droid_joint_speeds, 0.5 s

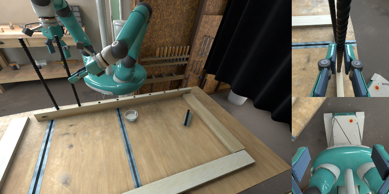R joints -42 35 62 -15 96 42, 438 38 254, 0 0 -100, 0 -100 0, 96. L joints 14 5 112 53 46 77, 515 197 212, 55 -67 -50, -77 -64 0, 12. Torso joints 495. Camera 830 672 514, -72 -30 -62, -43 90 6

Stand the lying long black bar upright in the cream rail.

[0.00, 0.01, -0.01, 0.00, 0.00, 0.00, 0.00, 0.00, 0.01, 0.00, 0.00, -0.01, 0.00, 0.58, 0.000]
